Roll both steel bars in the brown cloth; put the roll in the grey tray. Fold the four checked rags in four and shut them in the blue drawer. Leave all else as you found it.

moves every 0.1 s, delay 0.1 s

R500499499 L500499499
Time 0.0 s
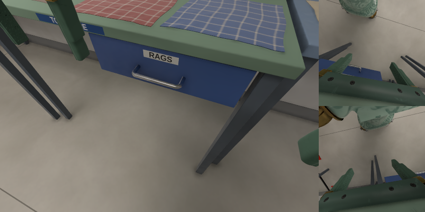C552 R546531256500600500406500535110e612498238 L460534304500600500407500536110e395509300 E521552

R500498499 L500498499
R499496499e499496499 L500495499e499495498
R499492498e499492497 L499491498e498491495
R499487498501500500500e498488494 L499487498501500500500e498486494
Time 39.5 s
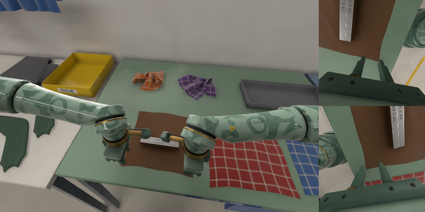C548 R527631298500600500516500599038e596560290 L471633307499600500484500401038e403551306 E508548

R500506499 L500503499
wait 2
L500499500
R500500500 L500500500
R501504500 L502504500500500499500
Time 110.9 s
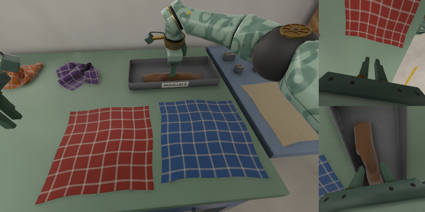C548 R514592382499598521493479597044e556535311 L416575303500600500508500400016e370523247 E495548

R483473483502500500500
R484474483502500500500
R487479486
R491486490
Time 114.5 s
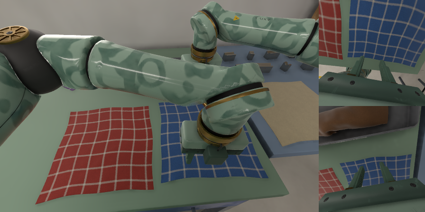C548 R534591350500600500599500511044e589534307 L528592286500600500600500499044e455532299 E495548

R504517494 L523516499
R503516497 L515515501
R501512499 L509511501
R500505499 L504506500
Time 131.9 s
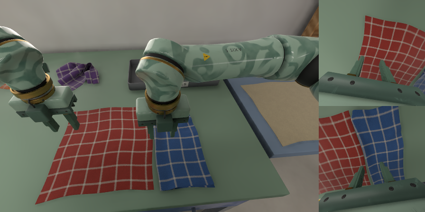C548 R503591302500600501600500510044e575538311 L437591312500600499599500511044e379529267 E495548

R471504464 L507505537
R469504471 L512506528
R467505477 L517506522
R465506481 L520506519
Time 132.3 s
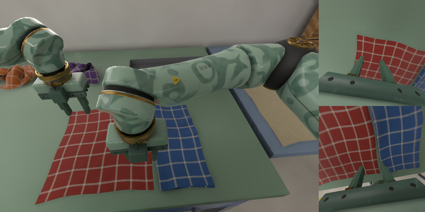C548 R491593288501600501600499510044e560541312 L440593326500600499599501511044e386530277 E495548

R464506484 L522507517e521501518
R463506485 L524507516
R463506485 L525507516
R465506485 L524507515
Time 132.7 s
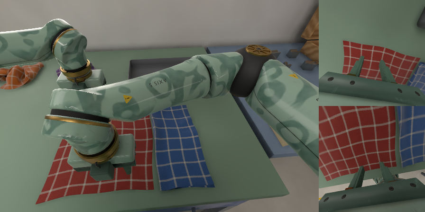C548 R475596282501600500600499510044e543543309 L450596334499600499599501511044e396531285 E495548

R472504488 L519505512
R480503492 L513503508
R490501496 L507501503
hold
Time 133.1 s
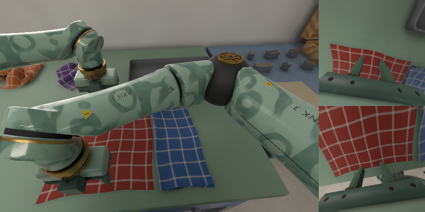C548 R465598277501600500600499510044e530544305 L457599338499600499599501511044e404532290 E495548

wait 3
L500500500
R500500500
hold
R500500500
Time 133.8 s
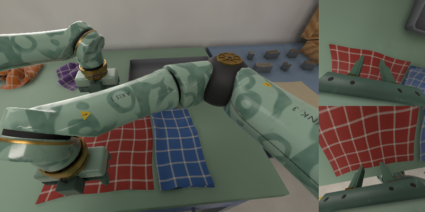C548 R464598277500600500600500510044e530544305 L457599338499600500599501511044e404533291 E495548

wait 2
R501503500 L500503499
R501507500500499501500 L499507499
R501511501 L499512500
R501513501 L499514500501500499500
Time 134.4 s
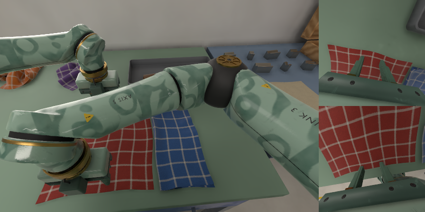C548 R465600278500600500599500511044e530545305 L457601338499600500599501511044e404534291 E495548

R501511501 L500512499
R501507500 L500509499
R500505499 L500506500
R500505499 L500505500
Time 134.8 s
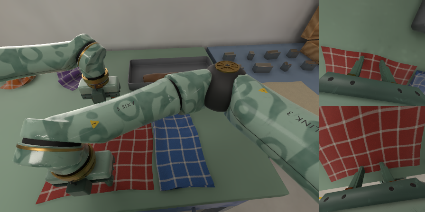C548 R465605278500600500599500511044e531548305 L457606338500600501599500511044e403537291 E495548

R500504499 L500503500
R500502500 L500502499
R500502500
hold
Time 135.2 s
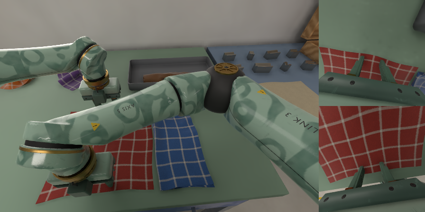C548 R465606278500600500599500511044e531549305 L457607339500600501599500511044e403538291 E495548

hold
R500502500500500500490 L500501500499500500490
R500502500500500500490 L500501500499500500490
R500502500500500500490 L500501499500500500490
R500502500500500500490 L500501499500500500490
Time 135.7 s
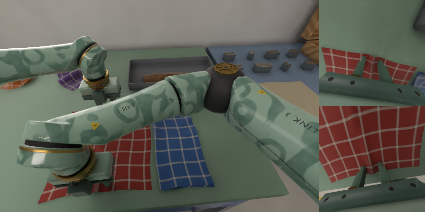C548 R465606278500600500599500511035e531549305 L457607339500600500599500511027e404538291 E495548

R500502500500500500490 L500501499500500500490
R501502500500500500490 L500501500500501500490
R501502500500500500490 L499501500500501500491
R500502499501500500493 L499501500500500500493
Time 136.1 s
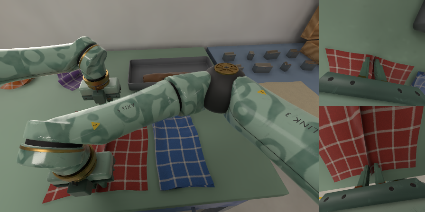C548 R465606278499600500599501511015e531549305 L457607339500600501600500510007e404538291 E495548

R500502499501500500493e500505499
R501502500 L500501499500500500495
hold
hold
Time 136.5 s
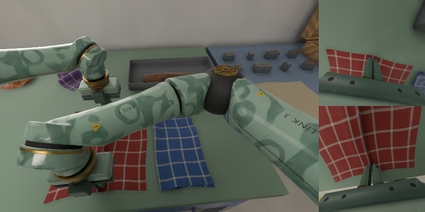C548 R465606278499600500599501511006e531550305 L457607339500600501600500510002e403538291 E495548

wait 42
R500499500 L500498500
R500496500500500499500 L500495500
R500491499499500499495 L500491499
R500487498 L500487499499499500500
R499484499 L499483499
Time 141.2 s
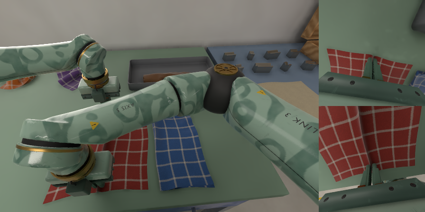C548 R465604278500600500599500511003e531549304 L457605338500600500600500510002e403537290 E495548

R499481499 L498480500
R498477499 L497477499
R497474499 L497474499
R496473498 L497473499
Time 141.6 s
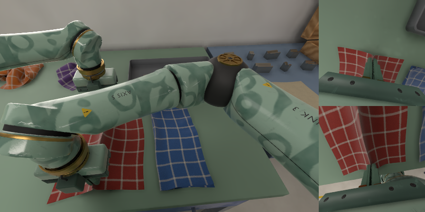C548 R464596278500600500599500511002e530544305 L456597338500600500599500511002e403532290 E495548

R495474497 L497474499
R494475497 L495474499
R493476497 L494475498
R493477496 L494477497
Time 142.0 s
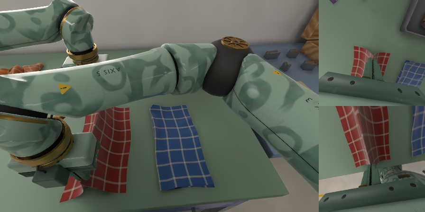C548 R462585277500600500599500511002e528536304 L454586338500600500599500511002e402526288 E495548

R491478495 L493478496
R490479495500501500500 L492479496
R490481495 L492480495
R492485496 L494484496
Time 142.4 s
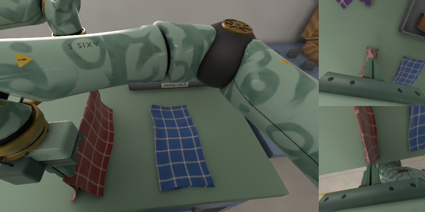C548 R458575276500600500599500510002e524529301 L451577337500600500599500511002e400520286 E495548

R495489497 L496489497
R498494498 L498494499
hold
hold
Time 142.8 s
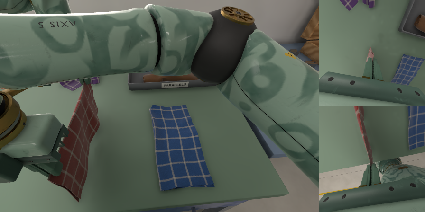C548 R456570275500600500599500510002e522526299 L449571336500600500599500511002e398518284 E495548

hold
hold
hold
hold
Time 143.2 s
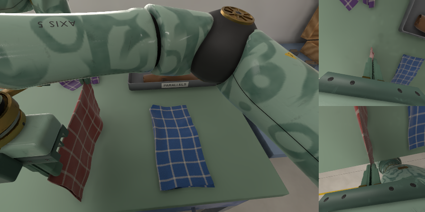C548 R456570274500600500599500510002e522526299 L449571336500600499599500511002e399518284 E495548

hold
hold
hold
hold
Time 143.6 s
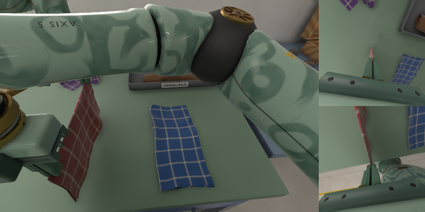C548 R456571275500600500600500510002e522526299 L449572336500600499599500511002e399518284 E495548

hold
hold
hold
hold
